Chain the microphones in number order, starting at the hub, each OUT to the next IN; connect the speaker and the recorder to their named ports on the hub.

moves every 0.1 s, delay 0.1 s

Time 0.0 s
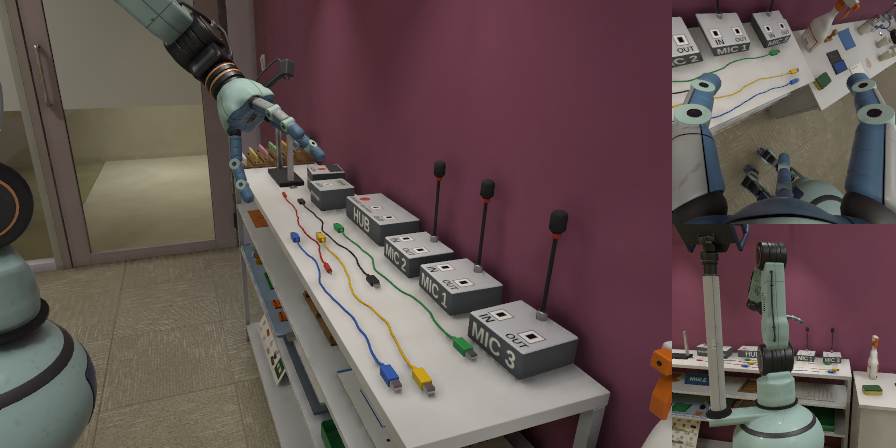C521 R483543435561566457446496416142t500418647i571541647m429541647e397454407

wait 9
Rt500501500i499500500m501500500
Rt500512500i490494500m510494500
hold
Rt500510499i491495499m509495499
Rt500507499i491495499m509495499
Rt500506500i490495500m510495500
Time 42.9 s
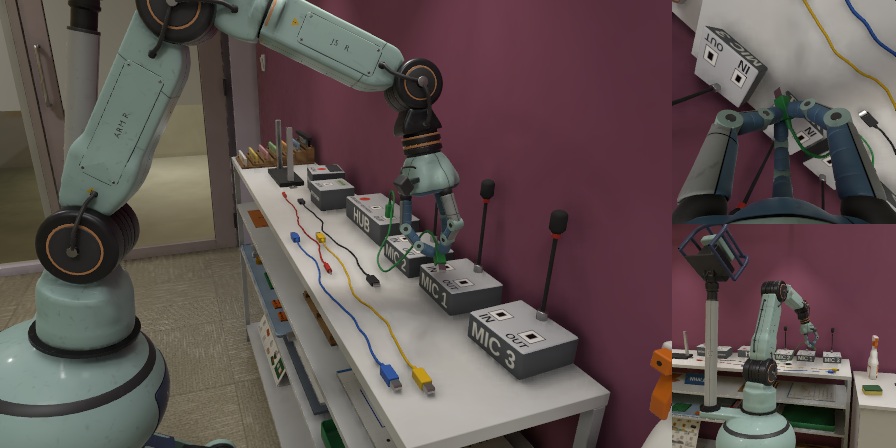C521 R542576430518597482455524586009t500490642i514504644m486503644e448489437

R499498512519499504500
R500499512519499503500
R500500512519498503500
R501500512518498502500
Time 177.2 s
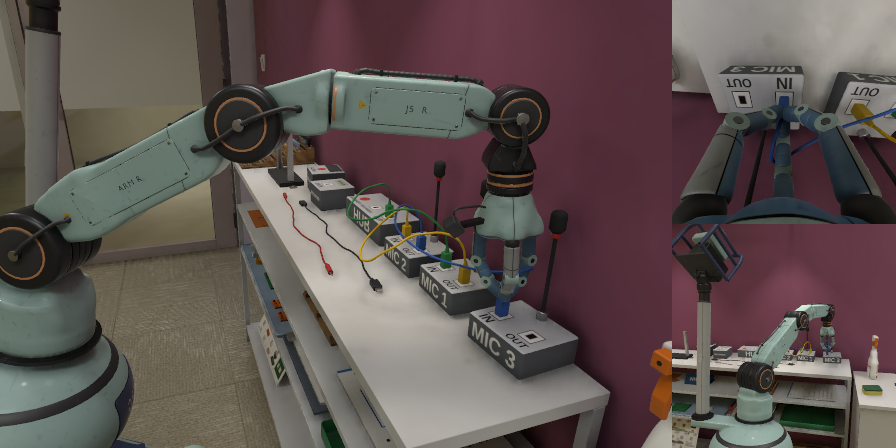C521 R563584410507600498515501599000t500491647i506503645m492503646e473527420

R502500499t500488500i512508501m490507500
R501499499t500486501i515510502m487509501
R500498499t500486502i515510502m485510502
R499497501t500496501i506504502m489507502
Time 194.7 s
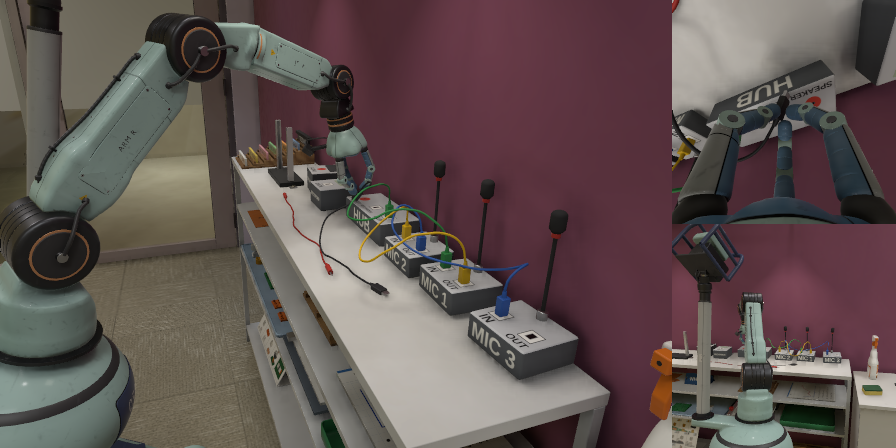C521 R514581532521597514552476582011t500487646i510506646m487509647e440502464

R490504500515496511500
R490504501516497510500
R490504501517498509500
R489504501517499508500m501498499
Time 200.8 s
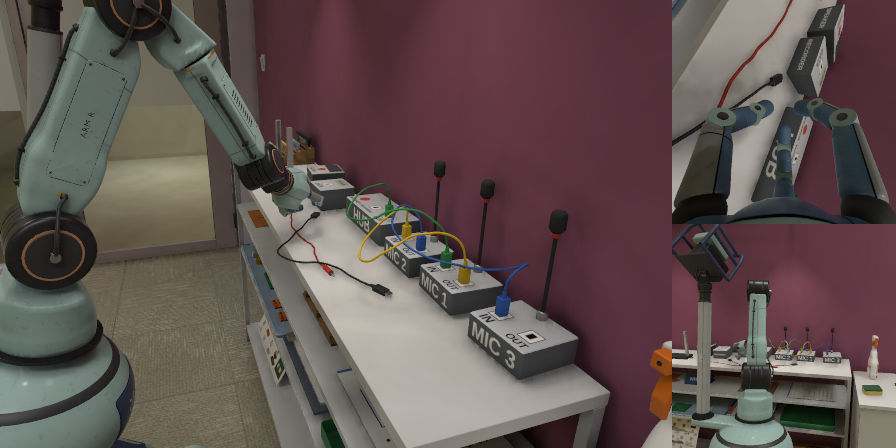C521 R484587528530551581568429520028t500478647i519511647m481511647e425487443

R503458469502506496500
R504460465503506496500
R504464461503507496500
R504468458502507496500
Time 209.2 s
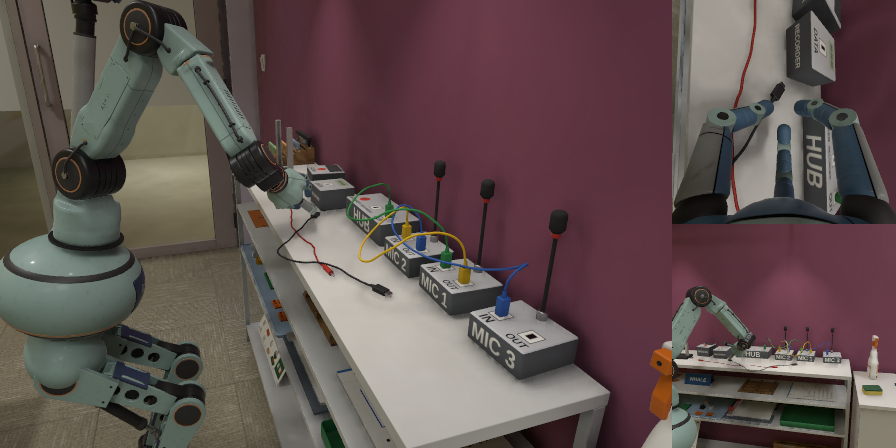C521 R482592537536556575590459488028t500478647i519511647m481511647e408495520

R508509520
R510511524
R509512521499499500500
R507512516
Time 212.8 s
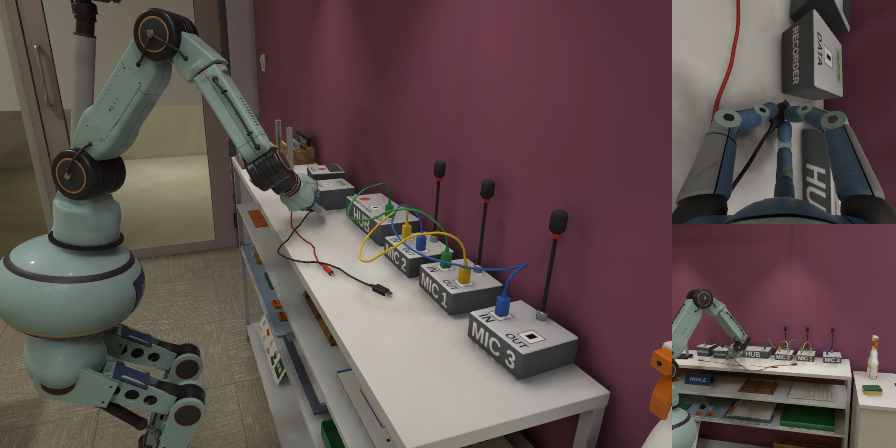C521 R488597549535556575590459489013t500483646i509505643m486509646e413498524

R500492500
hold
hold
hold
R502495499494499498500t500506497i498499499m506495497
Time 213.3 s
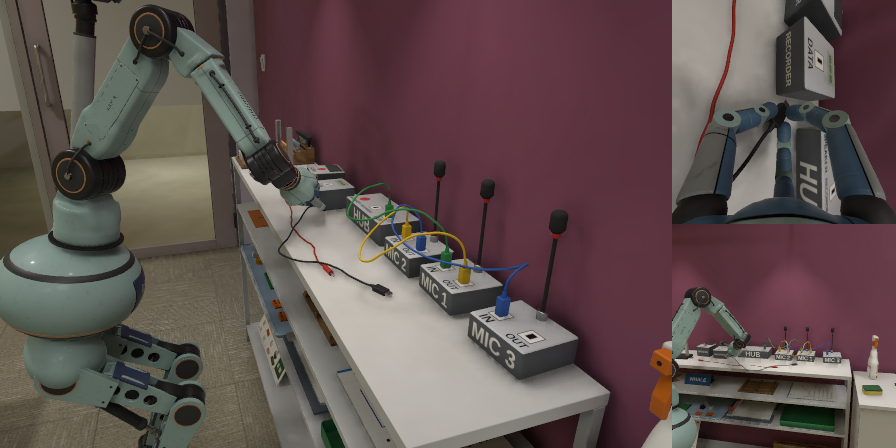C521 R488595549535556575590459489014t500483646i510506644m485508646e411496525

R504489498487499497500i497499499m506494497
R505485498484498496500m507494497
R507484498483498496500t500506498
R509485496482497497500
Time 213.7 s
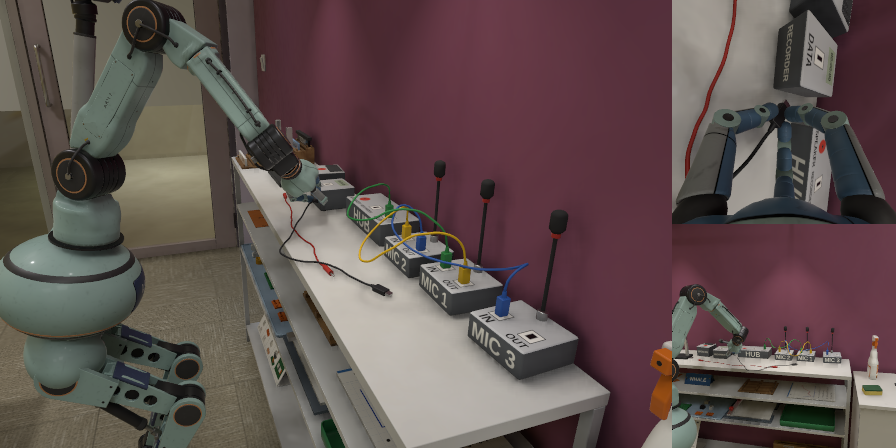C521 R489591549536566566589454497012t500484646i508505643m486509646e405493528

R509486496482497497500
R509487495483497497500
R510488495483496498500
R511490495483496499500m505492496
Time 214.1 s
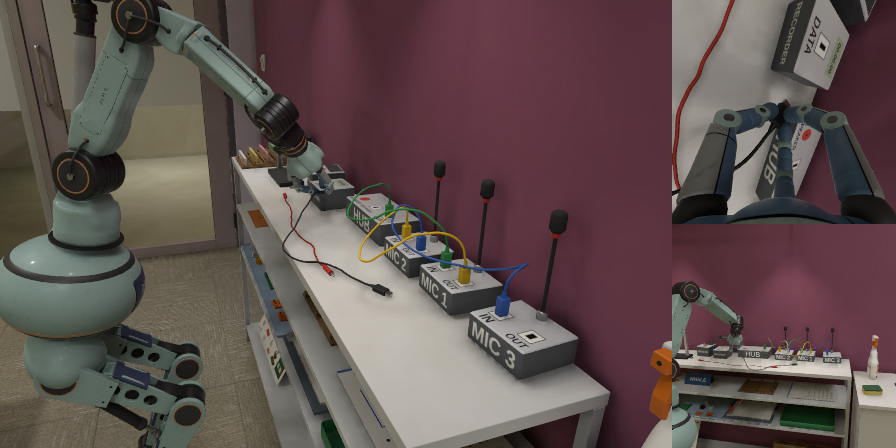C521 R493585546537579548586452514011t500484646i507504643m486509646e399489532

R512491494482496499500
R512492494482496499500
R512493493483496500500
R513494493483495501500
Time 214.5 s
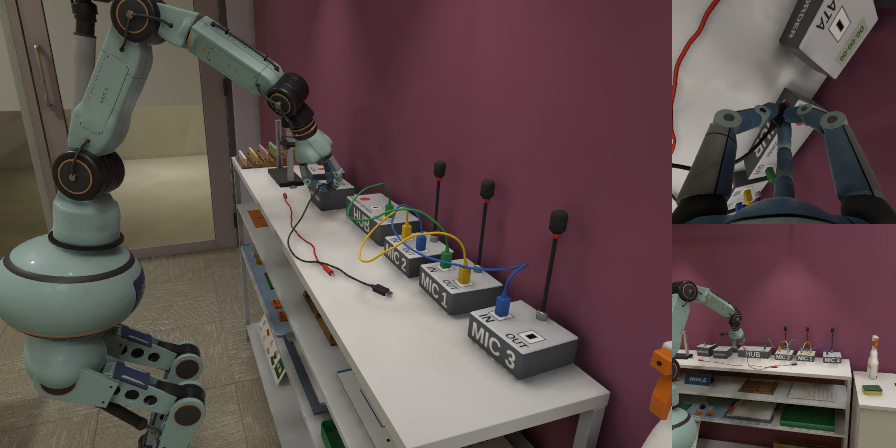C521 R498581543535589528584457531011t500484646i507504643m486509646e398488534

R513495493482495501500
R513497492483495501500
R513498492483495502500
R513499492483495503500
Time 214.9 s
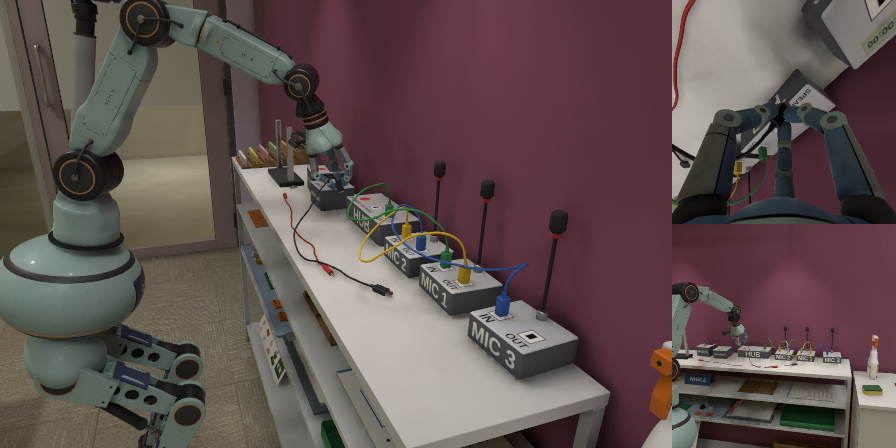C521 R504579539533594507582468547011t500484646i507504643m486509646e402491536

R514499492483495503500
R514499492483495504500
R514500493483495504500
R514501493483495504500t500508497i498498499m507491496
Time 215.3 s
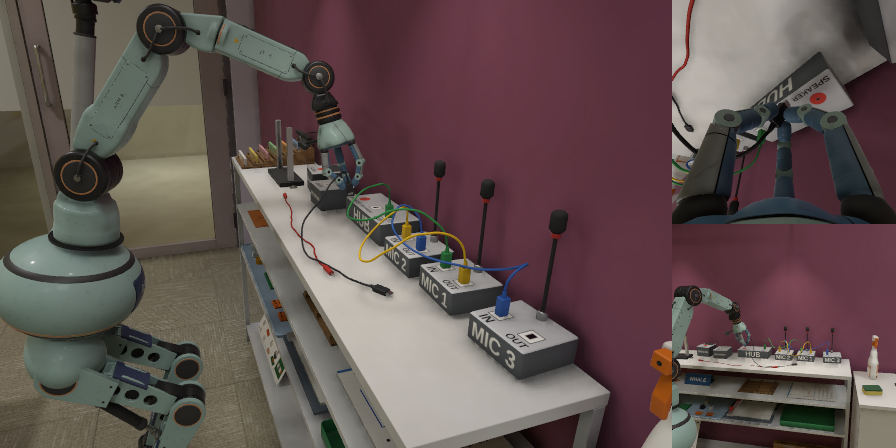C521 R509579535528595485579486559011t500484646i507504643m486509646e409495539

R514500493483495505500t500507497i499499499m506492496
R514500493484495506500t500506497m505492496
R514501494485496506500t500506497m506492496
R516502494487496506500i501501501m505492496
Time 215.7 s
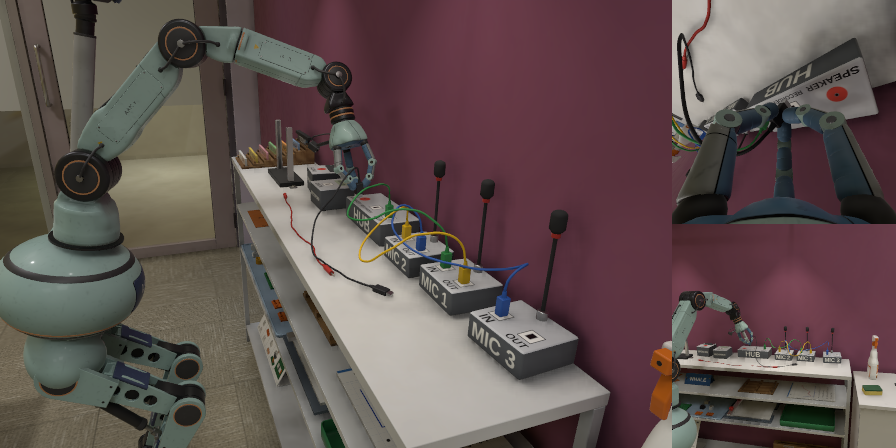C521 R515578531522591464575508566010t500484646i506503642m486509646e418503542

R518502495490497504500t500507496i499500500m507491495
R517503499494499502500t500507497i500500501m506492496
R514504502t500506497i501500500m505492496
R509503503
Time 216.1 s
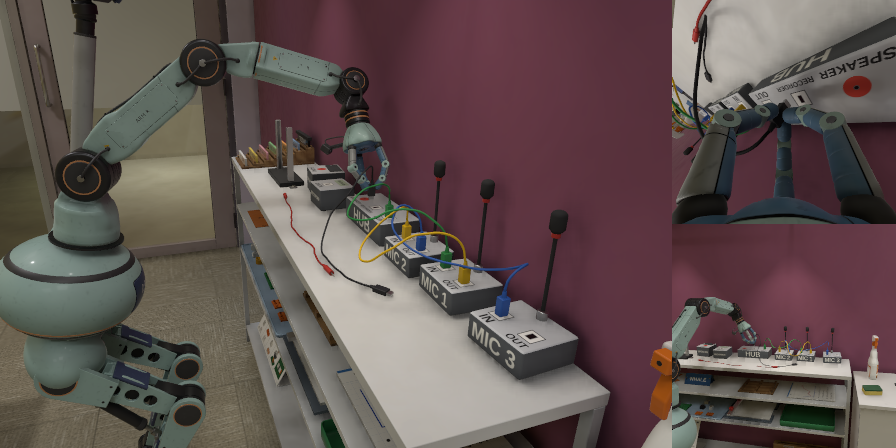C521 R523579529518586452571523566010t500484646i506504642m486509646e427512545

R505501502
hold
hold
hold
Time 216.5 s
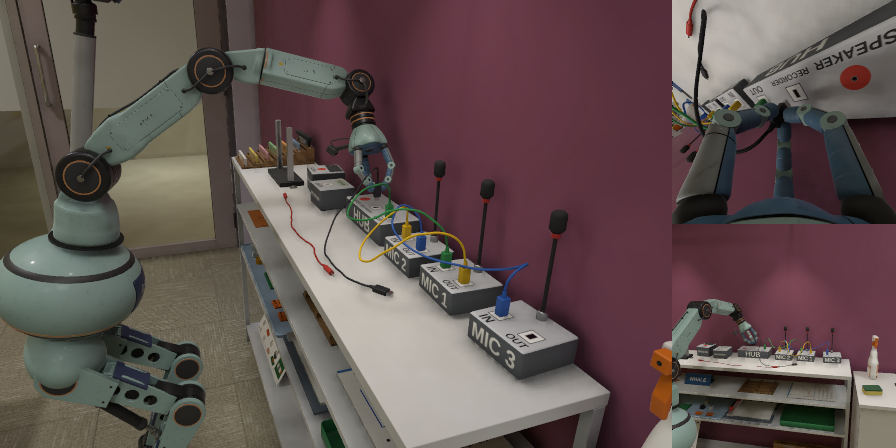C521 R525580529517586451571523566011t500484646i507504642m486508646e429516546

R500505503498499499500
R500510506496499498500
R500509505496499498500
R499507502
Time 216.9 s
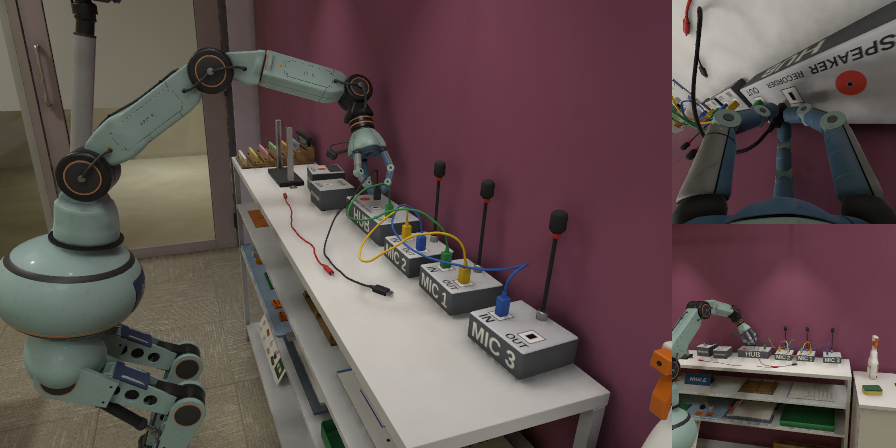C521 R525583531519583448571524566011t500484646i507504642m486508646e429516547

hold
R500502500
hold
hold
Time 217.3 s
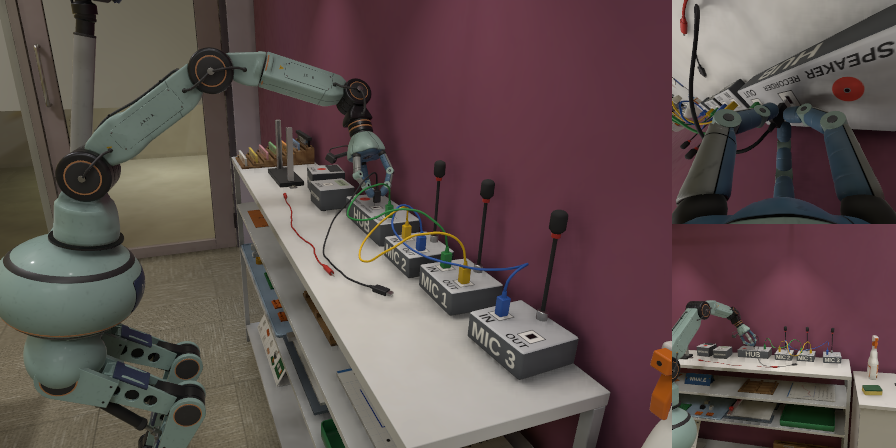C521 R525584531520583448571525566011t500484646i507504642m486508646e429516547

hold
R499501500
R499502501
hold
hold
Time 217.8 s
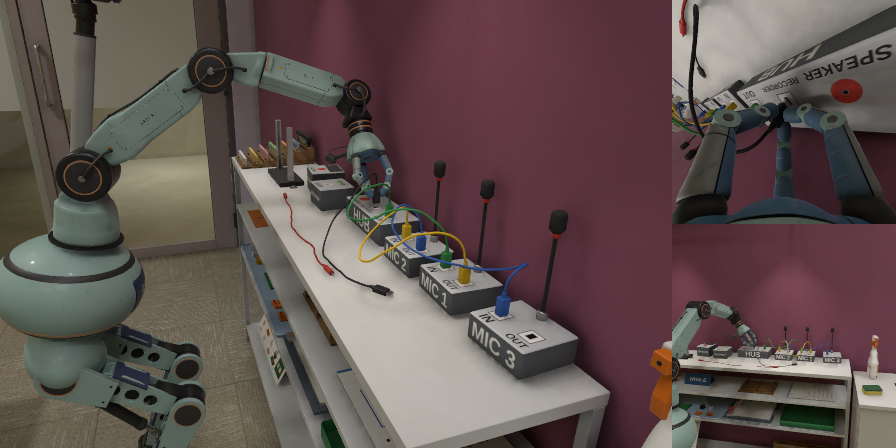C521 R525585531520583448571525566011t500484646i507504642m486508646e429516548

hold
R499501500
R499502500
R500502500
R500503500
R500504500
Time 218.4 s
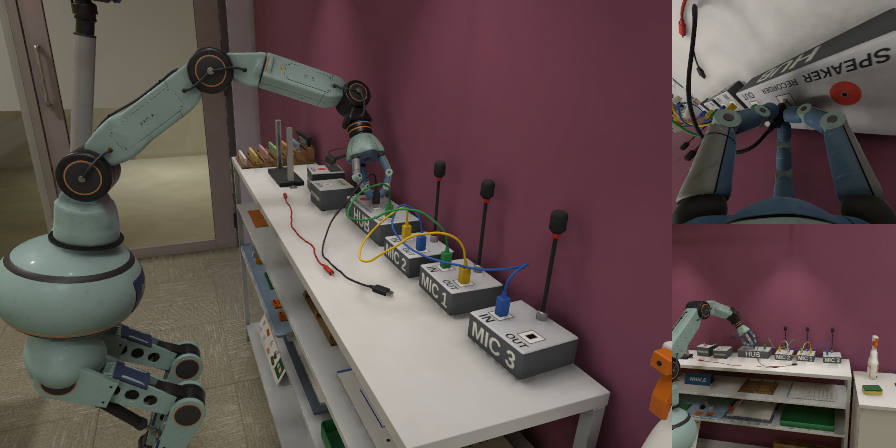C521 R525585531520583448571525566011t500484646i507504642m486508646e429516548

R500504500
Rt500507497i498499499m508492496
Rt500509496i496498498m510491494
Rt500510495i495497497m512490493
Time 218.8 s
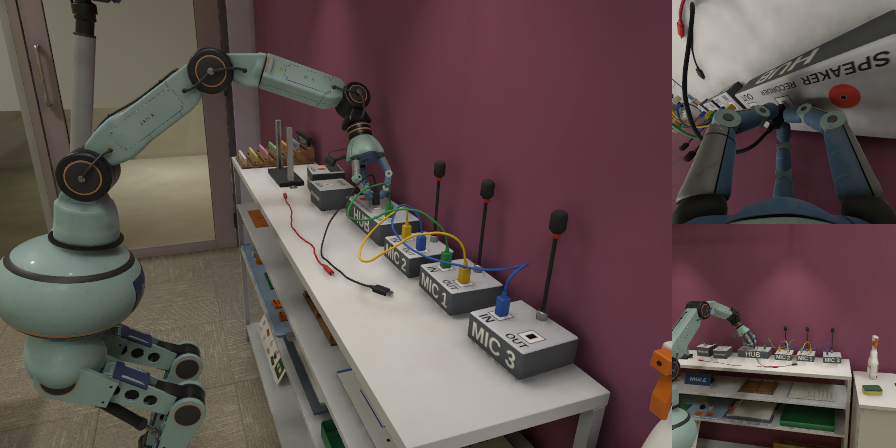C521 R525586531520583448571525566011t500484646i507504642m485508646e429516548

Rt500512495i494497497m513489492
Rt500513494i494497497m515488491
Ri495498497m515487490
Rm515486490
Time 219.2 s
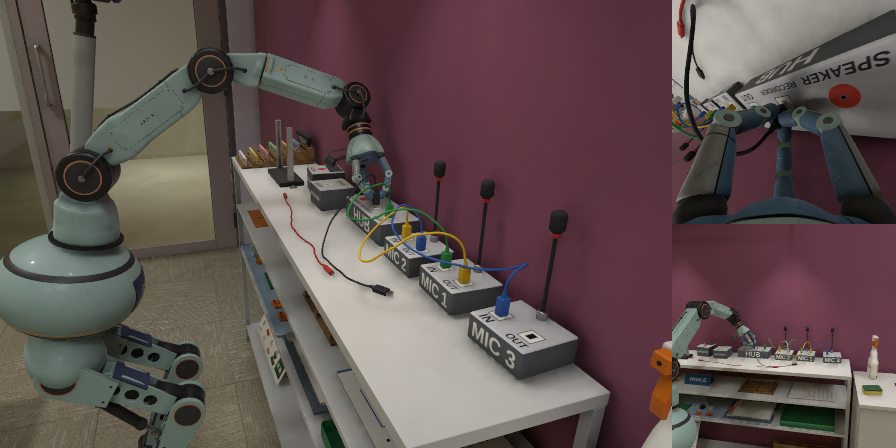C521 R525586531520583448571525566005t500485645i501500639m487509645e429516548

Ri498499499
R501504499
hold
R501504499
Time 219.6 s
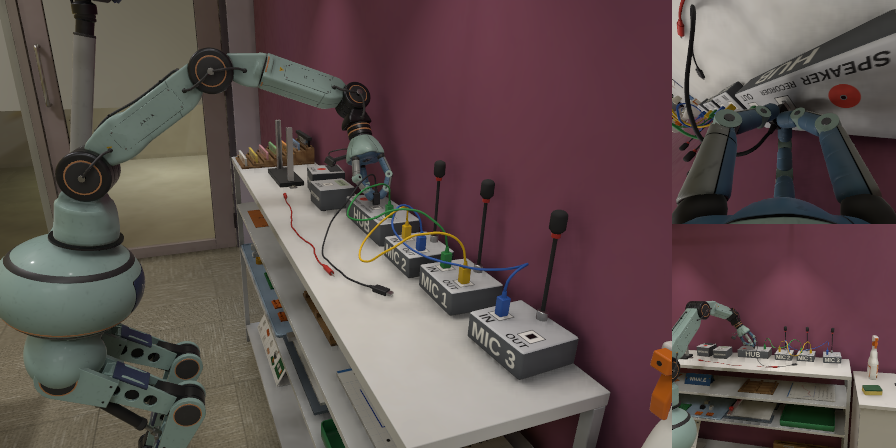C521 R525586531520583448571524566004t500485645i500500638m487509645e429516548

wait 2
Rt500515492i495497496m518483487
Rt500516491i494497495m519483486
R501506499
R501509499
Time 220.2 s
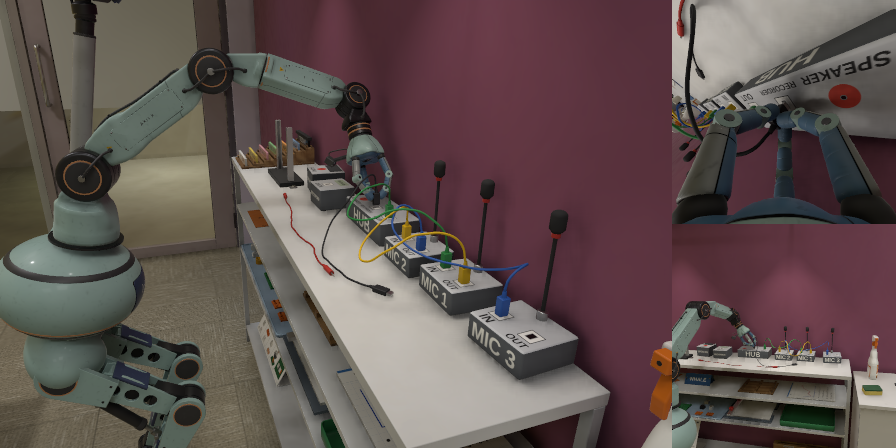C521 R525586531520583448571524566004t500485645i500500638m487509645e429516548

R501511499
R501512499
R501513499
hold
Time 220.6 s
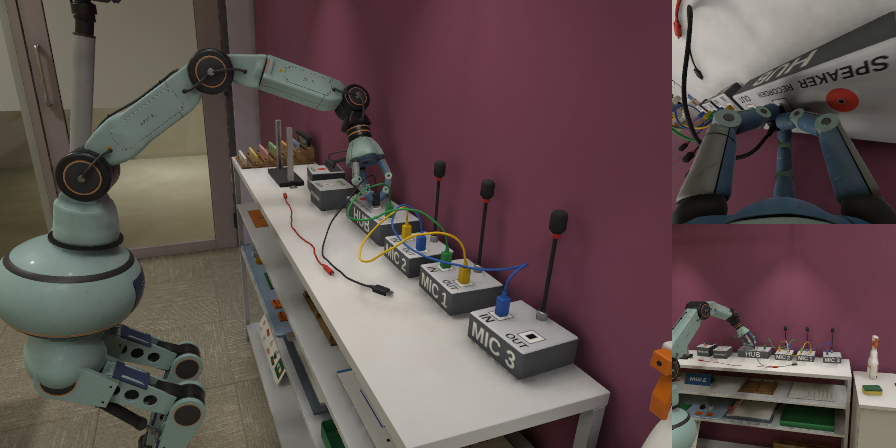C521 R525588532521582447571524566005t500485645i498499636m487509645e429516548

Ri497498499m521487486
hold
hold
R501509497
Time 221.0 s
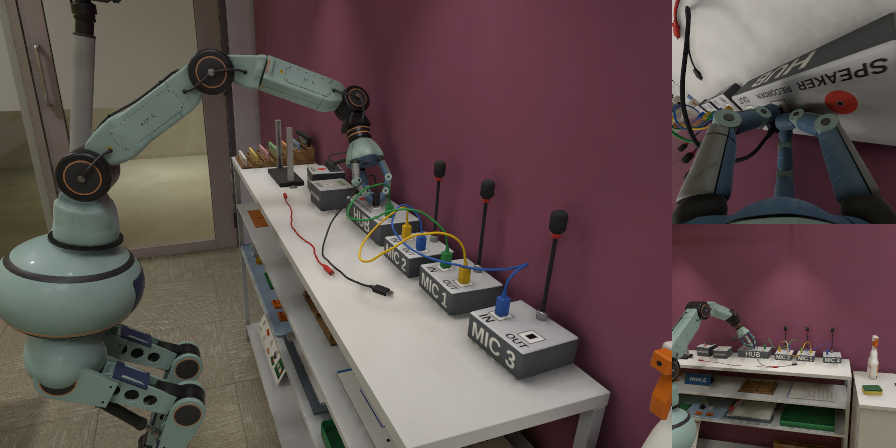C521 R525588532521582447571524566005t500486645i497499636m490510644e429516548

R501507497i497498498m514483488
R501503497t500514493i498498499m513486489
R502503497
Rt500495503i514508511m492498504
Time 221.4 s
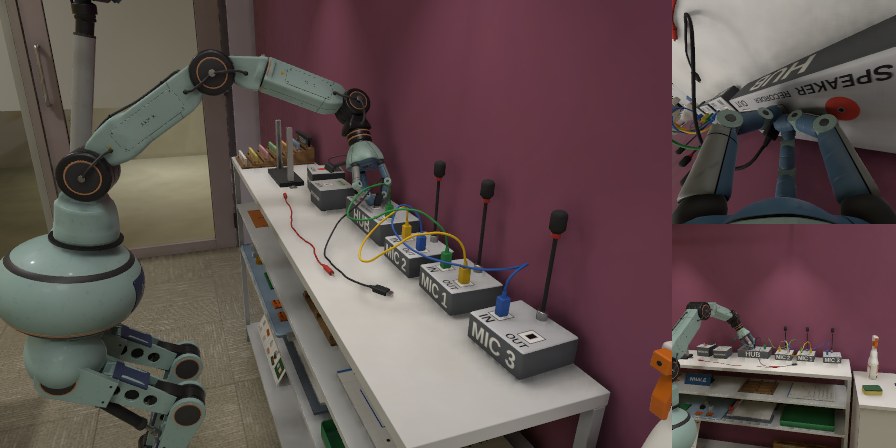C521 R525590531520583448571525566001t500489643i496498635m495509642e430517548

Rt500499501i510505509m497495501
hold
Rt500504498i504504504m499494500
Rm500496500
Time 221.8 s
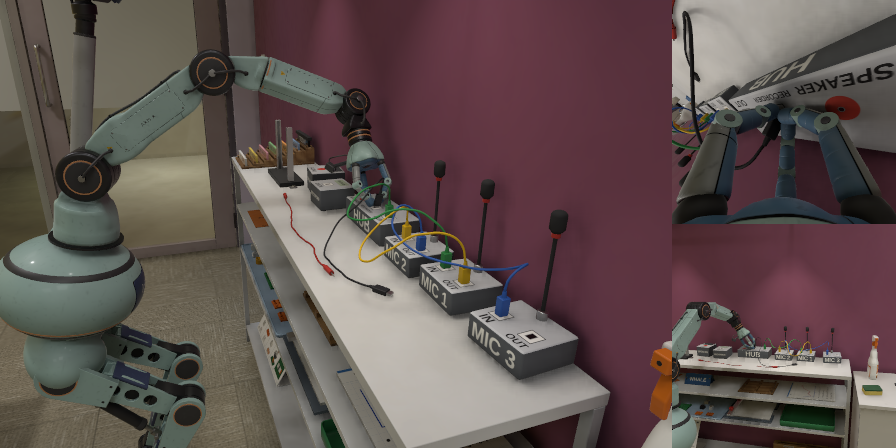C521 R525590531520583448571524566002t500486645i503499641m495509643e430517548

R500502499t500501499i504505502m497498501
R499501500t500496500i511509504m490502503
R498500500t500492501i516512505m486504504
R498500501t500492502i517513506m486504504
R499501501t500495501i519512506m486504504
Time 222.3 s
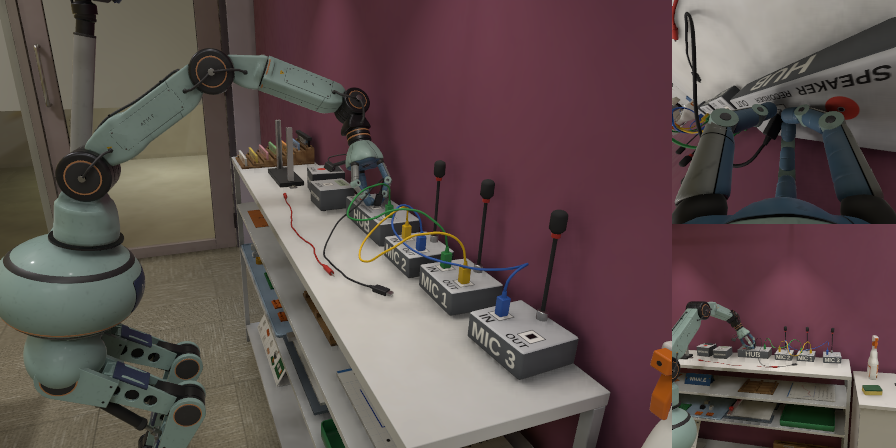C521 R524589531520583448571524566012t500480646i507504642m491512644e429516548

R500501502i520512506m486503504
Ri521512505m486502503
R500501503i521512505m489499502
R499500504i521512505m499497500
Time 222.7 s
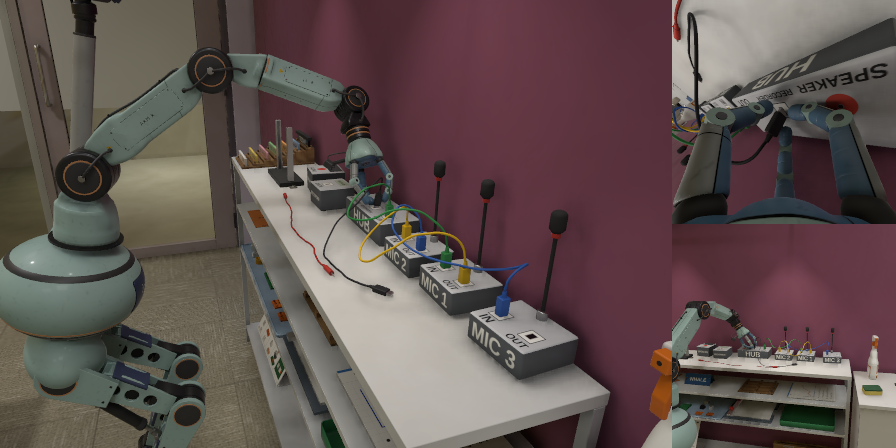C521 R524588531520583448571524566027t500477646i513508643m477515647e429516548

R499498504i521512505m504497499
R499496503i520511505
R499494503i518510505
Rm502499499
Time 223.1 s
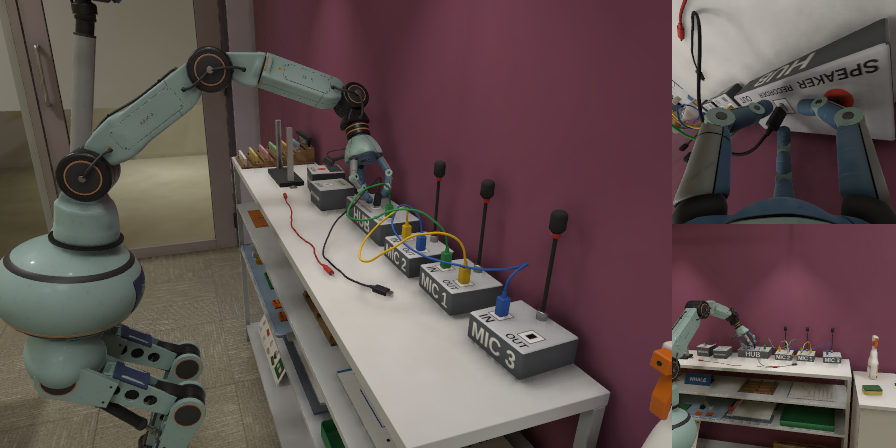C521 R524586533520583448571524566034t500477646i524514646m478513647e428515548

Ri510506503
Ri507504503m501499500
Ri505503502
R501501501501500500500t500501500i499499501m501499500
R502499500504500501500i496497498m502499499
R503496499509500503500t500504499i491495497m505497498
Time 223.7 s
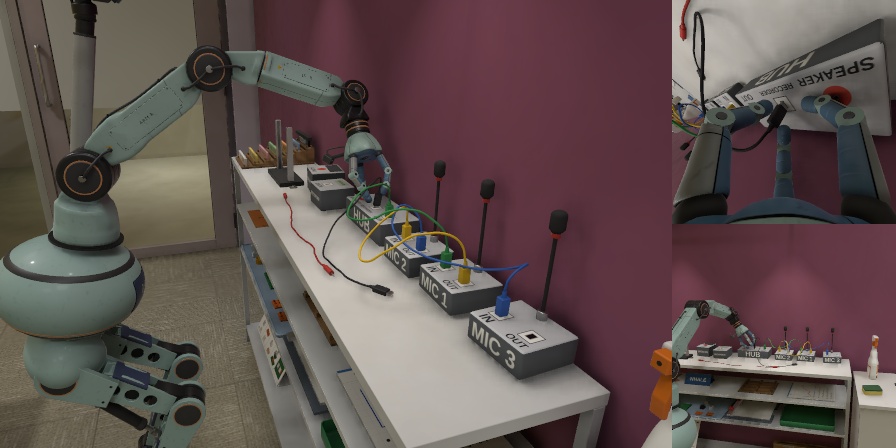C521 R524585533520583448571524566035t500477646i527515648m480511647e428515548

R504493496513499504500t500505498i491495496m506497498
R505492495516499505500t500503499m504498499
R505491494518499505500t500502501i497499501m501499502
R505492492518499505500m501499502
